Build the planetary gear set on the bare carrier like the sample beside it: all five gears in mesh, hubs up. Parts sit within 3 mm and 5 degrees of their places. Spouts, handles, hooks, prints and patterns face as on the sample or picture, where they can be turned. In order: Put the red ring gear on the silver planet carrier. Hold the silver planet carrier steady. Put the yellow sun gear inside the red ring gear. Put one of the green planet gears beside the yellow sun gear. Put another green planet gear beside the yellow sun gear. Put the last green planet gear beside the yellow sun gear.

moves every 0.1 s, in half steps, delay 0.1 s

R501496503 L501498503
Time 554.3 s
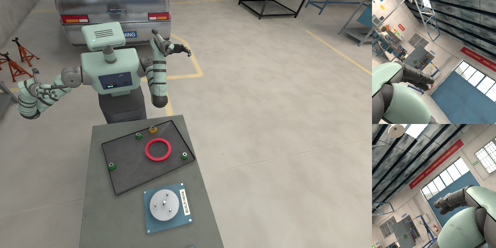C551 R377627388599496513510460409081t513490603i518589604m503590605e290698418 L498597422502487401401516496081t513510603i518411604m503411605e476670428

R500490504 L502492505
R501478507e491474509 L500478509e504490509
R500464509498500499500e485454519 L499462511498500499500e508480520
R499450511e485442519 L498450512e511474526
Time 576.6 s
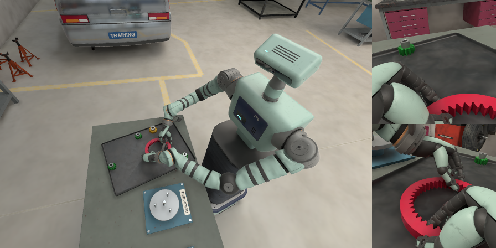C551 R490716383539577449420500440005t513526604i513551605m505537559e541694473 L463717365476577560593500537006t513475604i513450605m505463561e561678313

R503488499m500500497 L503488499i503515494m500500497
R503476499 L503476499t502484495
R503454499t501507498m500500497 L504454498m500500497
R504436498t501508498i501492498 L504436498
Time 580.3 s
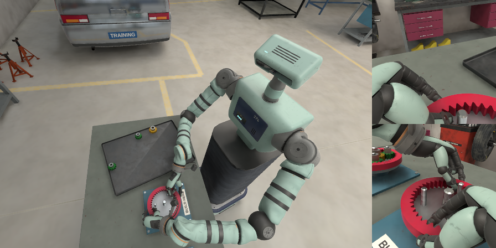C551 R506705307535577447417500445005t513528604i514552605m505538553e519689415 L477705291480576561595500532007t514475604i514450605m505462553e582672275

Rt500499500i501500500 L502498504t500501500i500499500
Rt500499500i501501500 Li500499500
Rt500498500i500501500 Lt500501500i500498500
Rt500498500i500502500 L502498501t500502500i500498500
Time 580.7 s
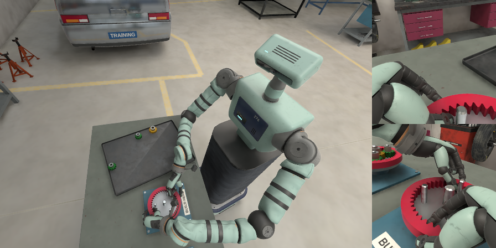C551 R506706307535577447417500444008t514525604i514554606m505538553e519690415 L477706291480576561595500532010t514477605i514447605m505462553e582672275

Rt500495500i500505500m500500502 Lt500504500i500495500m500500501
Rt499495500i499506500m500499505 Lt499505500m500501504
Rm500500504 Li499496500m500502506
R499498502i498504500m500500505 L501498503t498503500m500501506
Ri498504500m500501505 Lt498503500m500500505
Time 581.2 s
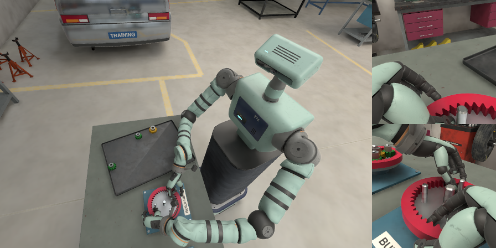C551 R507706307535577447417500444015t513520604i513558605m505537557e519690415 L477706291480576561595500532015t514481604i514442605m505464558e582672275

R497496501m500501506 L501496503m500500502
R497488501m500501506 L501488503t498503500m500500502
R496476502500498500500i499502500m500501506 L499476502
R496454502i500498500m499501505 L500456500
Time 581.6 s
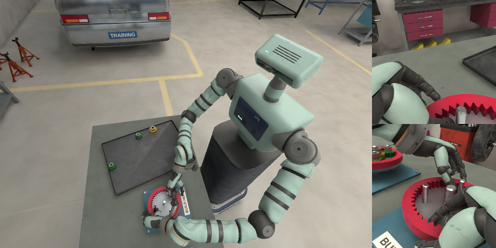C551 R507704307535577447417500445016t513520604i512562605m506536562e519689415 L477704291480576561595500532017t512483604i513441605m505464562e582671275

R497436505t500496500i501501500m499502504 L504438501t501503500i500496500
R495432521500504500500t500493500i501505500m499500500 L516428498t501507500i500490500
R491440542498510499500t500493500m500500499 L532432495502500501500t501512500i500486500
R482468570498516499500i500503500 L555450486503500502500t500511500i499487500
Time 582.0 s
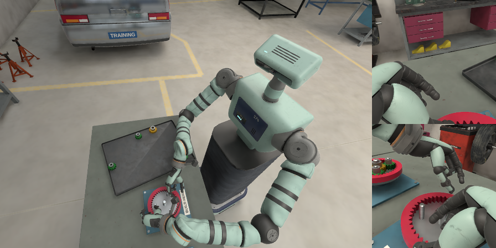C551 R505692310534577446416499446023t513516604i513565605m505537566e515687416 L479691290479576561595500532026t512487604i513435606m505464562e585666269

R474496591498520499500m501500498 L575472478503498502500
R470508601497522501500e511522587 L583484477504498501500i500497500
R471512604497524501500m500500498e514520589 L584488475506500502500
R469512602498524499500e523518588 L583490474506500502500
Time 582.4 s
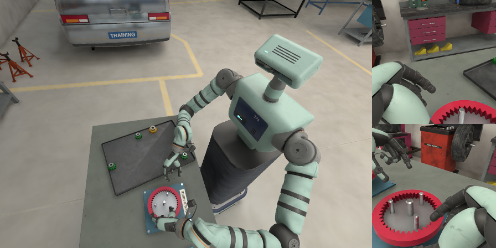C551 R499691329525575439408499460026t513513604i513566605m505537564e518692435 L495686285477574563594500534040t512496604i513425606m505464562e603665262

R470512601498522499500e528514584 L582490476504500501500
R469512602498524499500e532508585 L576488477504500501500
R469514602498524499500e535504584 L567490480504500501500
R469514602498524499500e538500583 L548492486504500501500
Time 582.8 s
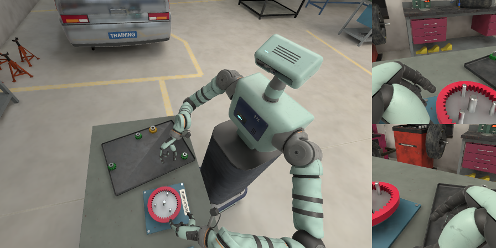C551 R492694351515574435403499477027t513512604i513566605m505537563e525694454 L512684280476572565594500534040t512497604i513425606m505464562e620663258

R470514601497524501500 L529496493
R469512602497524501500 L514498497
R469512602498524499500
R470512601498524499500
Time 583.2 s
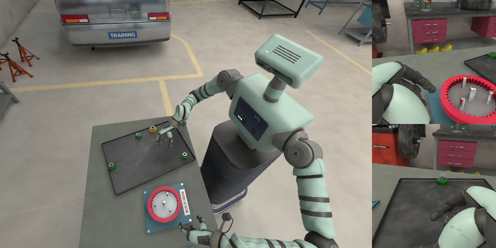C551 R485697373503573431400499495027t513512604i513566605m505537563e535692471 L518683278476571566594500534040t512497604i513425606m505464562e624662258

R470512601500524500500
R472512599499524502500
R473512597497524501500e546476553
R475510587498520499500
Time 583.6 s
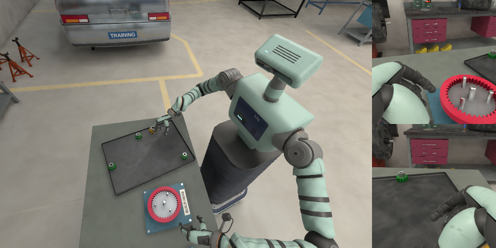C551 R478699395491572431401500513027t513512604i513566605m505537563e546687484 L518683278476571566594500534040t512497604i513425606m505464562e624662258

R479508570500516500500
R486506549500512500500
R493502529500508500500
R498500513
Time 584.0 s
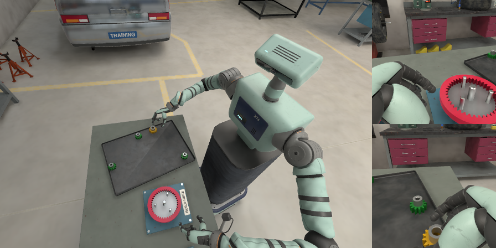C551 R473701409484571432403500523027t513512604i513566605m505537563e551684489 L518683278476571566594500534040t512497604i513425606m505464562e624662258

R501498503
hold
hold
hold
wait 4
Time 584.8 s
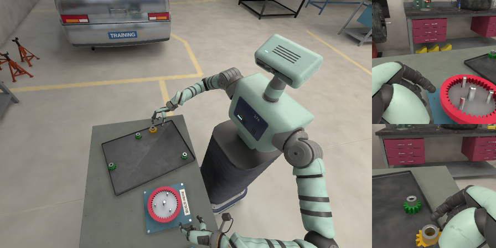C551 R473702409483571432403500524027t513512604i513566605m505537563e551685489 L518683278476571566594500534040t512497604i513425606m505464562e624662258

R494502501
R487510501499502502500
R476520500
R468528500
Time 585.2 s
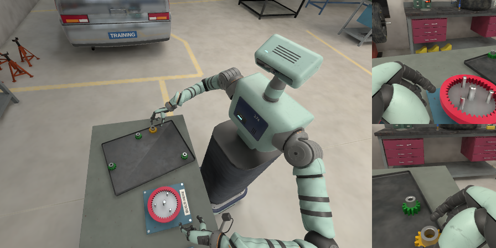C551 R470704409482571432403500525027t513512604i513566605m505537563e550686488 L518683278476571566594500534040t512497604i513425606m505464562e624662258

R473532501
R484530502t500503500i500497500
R494524501t500505500i500495500 L503498502
R500516500t500505500i500495500
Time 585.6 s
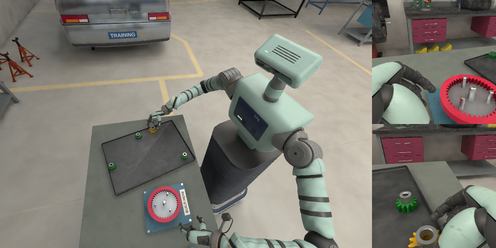C551 R465711409482571432403500525025t513514604i513565605m505537563e549687486 L518683278476571566594500534040t512497604i513425606m505464562e624662258

R502506501t500504500i500495500
Rt500504500i500495500
Rt500504500i500495500
Rt500504500i500495500
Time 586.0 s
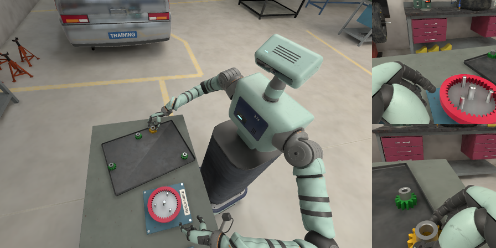C551 R465713409482571432403500525015t513519604i513558605m505537563e549688485 L518683278476571566594500534040t512497604i513425606m505464562e624662258

Rt500504500i500495500 L502496501
Rt499500500i500498500
Rt500504499i500495499m500500499
Rt501508498i501491497m500500497
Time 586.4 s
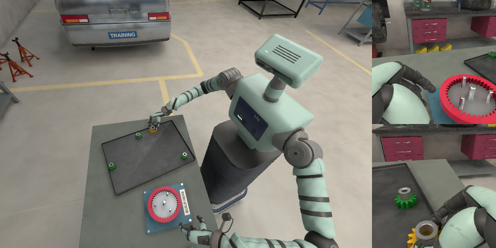C551 R465712409482571432403500525013t513520605i513556606m505537562e549688485 L518683278476571566594500534040t512497604i513425606m505464562e624662258

R502496501t501511497i501489496
R502488501m500500497
R502474501t501512497i502490497m500500497
R502454501
